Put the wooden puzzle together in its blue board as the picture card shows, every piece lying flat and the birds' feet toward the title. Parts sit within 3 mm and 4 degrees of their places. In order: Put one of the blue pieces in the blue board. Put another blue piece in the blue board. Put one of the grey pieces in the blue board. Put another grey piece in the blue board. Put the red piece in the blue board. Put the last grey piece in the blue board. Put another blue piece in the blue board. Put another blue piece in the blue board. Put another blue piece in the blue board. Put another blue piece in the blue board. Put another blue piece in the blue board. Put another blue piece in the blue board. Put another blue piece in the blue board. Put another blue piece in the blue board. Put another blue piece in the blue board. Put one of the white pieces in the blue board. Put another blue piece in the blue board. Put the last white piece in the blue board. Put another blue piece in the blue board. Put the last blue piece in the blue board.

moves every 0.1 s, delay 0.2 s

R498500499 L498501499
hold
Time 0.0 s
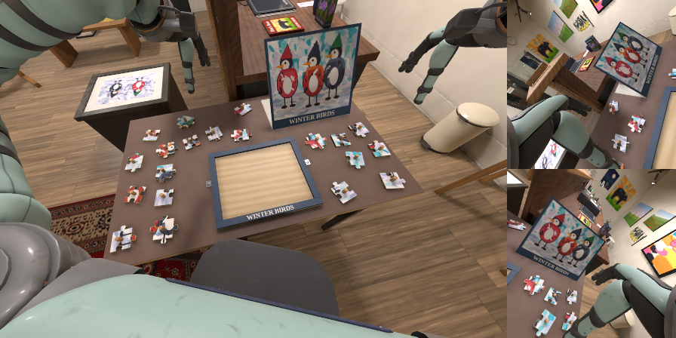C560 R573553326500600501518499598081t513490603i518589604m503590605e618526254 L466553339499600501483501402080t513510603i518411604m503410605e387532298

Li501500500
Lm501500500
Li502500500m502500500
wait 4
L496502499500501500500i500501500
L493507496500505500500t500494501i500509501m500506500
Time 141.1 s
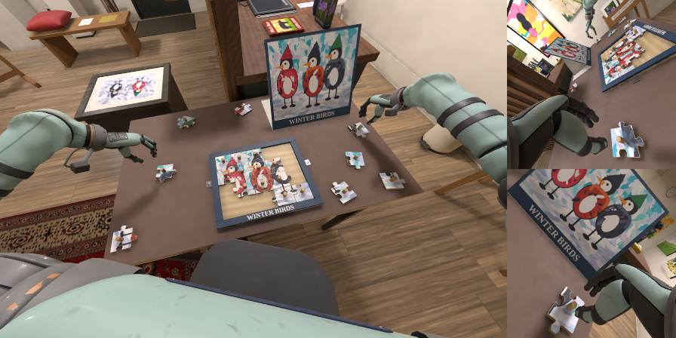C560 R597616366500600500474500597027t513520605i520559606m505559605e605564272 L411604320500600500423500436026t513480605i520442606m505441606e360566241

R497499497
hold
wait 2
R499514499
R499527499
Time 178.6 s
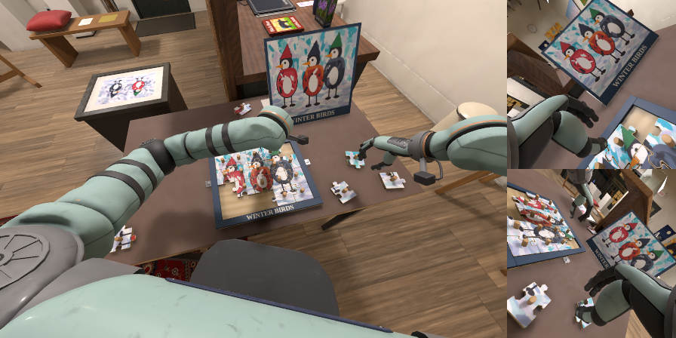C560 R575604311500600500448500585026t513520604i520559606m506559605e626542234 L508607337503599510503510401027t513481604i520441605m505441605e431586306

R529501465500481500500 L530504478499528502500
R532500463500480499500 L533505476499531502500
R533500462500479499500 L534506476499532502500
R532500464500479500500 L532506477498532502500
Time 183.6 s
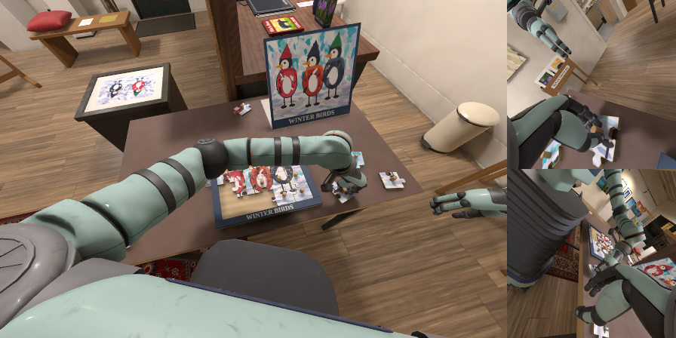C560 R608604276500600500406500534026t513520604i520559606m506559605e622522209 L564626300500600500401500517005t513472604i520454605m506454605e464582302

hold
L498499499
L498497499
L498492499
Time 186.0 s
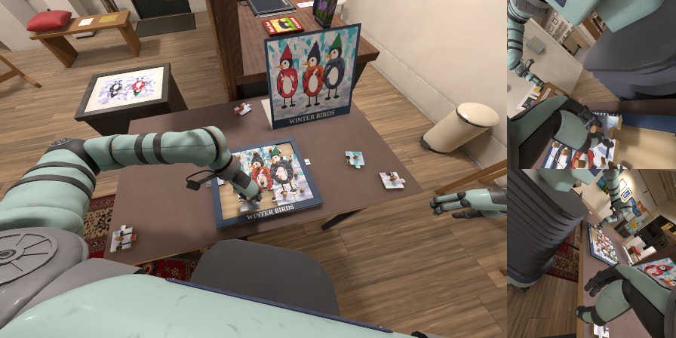C560 R609604276500600500406500534026t513520604i520559606m506559605e622522209 L489616290500600500411500545004t513472604i520454605m506455605e394576298

L498505500
hold
hold
hold
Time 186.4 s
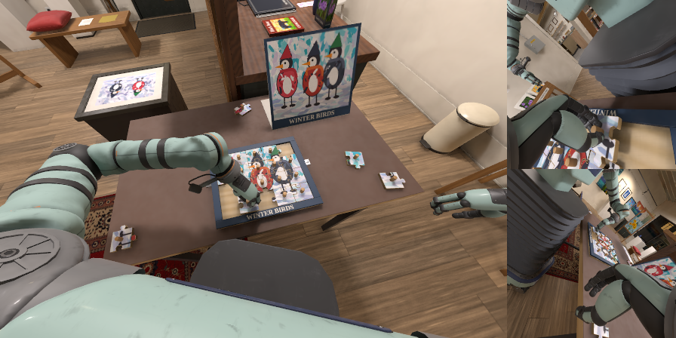C560 R609604276500600500406500534026t513520604i520559606m506559605e622522209 L489620289500600500411500545004t513472604i520454605m506455605e393578297

hold
hold
L498501501
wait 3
L498504500500499498500
L498507501500499497500
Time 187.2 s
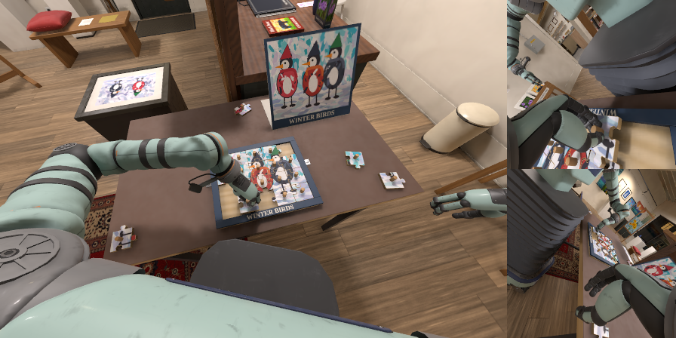C560 R609604276500600500406500534026t513520604i520559606m506559605e622522209 L489620290500600500411500545004t513472604i520454605m506455605e393578297

L498506500500499498500
L498505500
L498505500
L498505500
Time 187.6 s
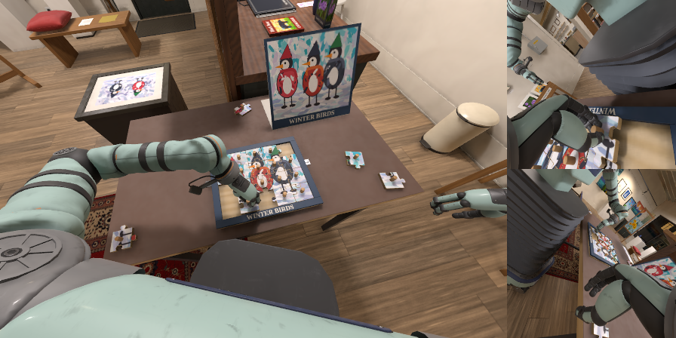C560 R609604276500600500406500534026t513520604i520559606m506559605e622522209 L489622290503600500410502544004t513472604i520454605m506455605e392580295

L498506500
L499506500
L499504500i499504499m499506497
hold
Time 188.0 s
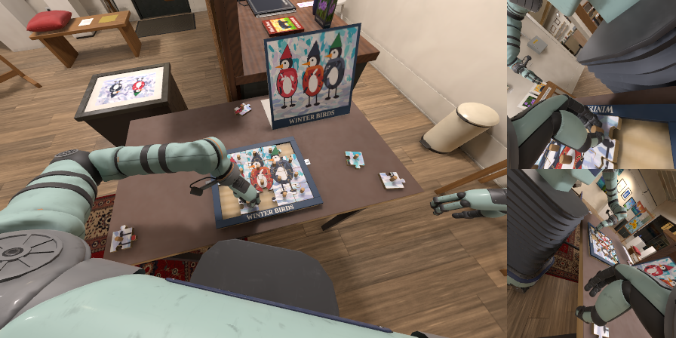C560 R609604276500600500406500534026t513520604i520559606m506559605e622522209 L489624290502600500410502544004t513472604i520454605m506455605e392581294

hold
Lt501493498i499503499m499504498
L498501500500501500500t500498500i500501500m500501500
Lt500501500i500499500m500499500
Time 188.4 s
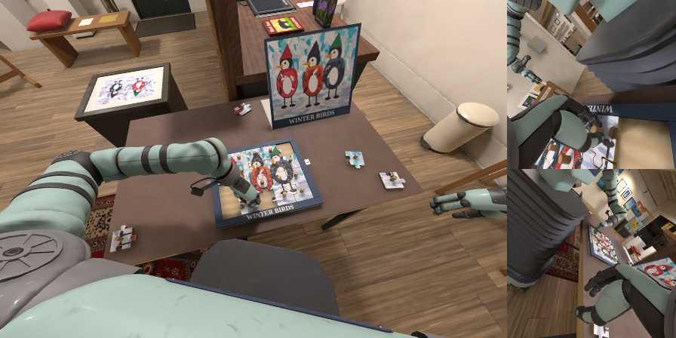C560 R609604276500600500406500534026t513520604i520559606m506559605e622522209 L489624290503600500410502544004t513472604i520454606m505456605e392581294

Lt500501500i500499500m501498500
Lt500502500i500498500m500498500
L498498499t500502500i500497500m500497500
L498490499t500505500i500493500m500492500
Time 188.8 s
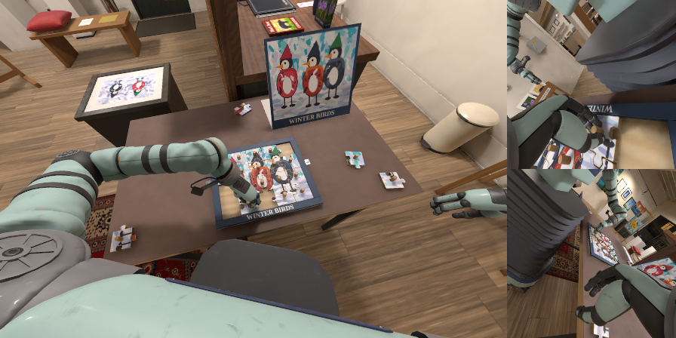C560 R609604276500600500406500534026t513520604i520559606m506559605e622522209 L489624290502600500411502545007t513474604i521453606m506454605e393581294

L498481500t500508500i500489500m500488500
L498473500t500506500
L498468500t500502500
L498473500
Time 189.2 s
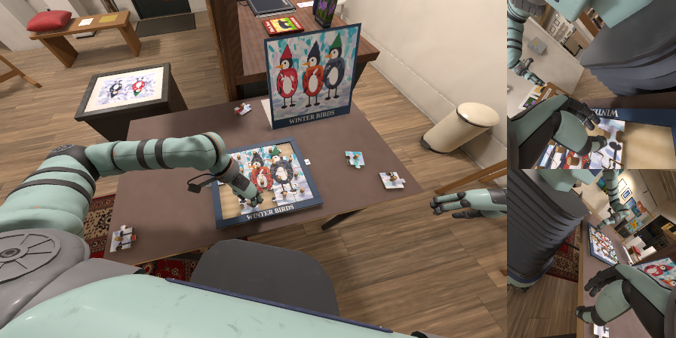C560 R609604276500600500406500534026t513520604i520559606m506559605e622522209 L489618290502600500411502545023t513480604i521444606m506444605e392578296

L498482500
L498492500i499500499
hold
hold
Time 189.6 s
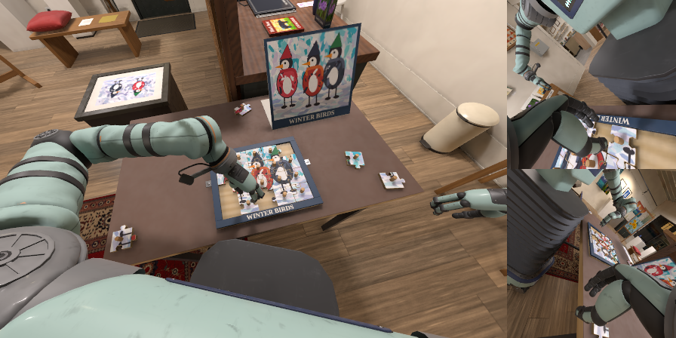C560 R609604276500600500406500534026t513520604i520559606m506559605e622522209 L489607290502600500411502545027t513480604i521441606m505441606e392570299

hold
Le515508507
Le517522502
L498501500e521535498
Le525541495
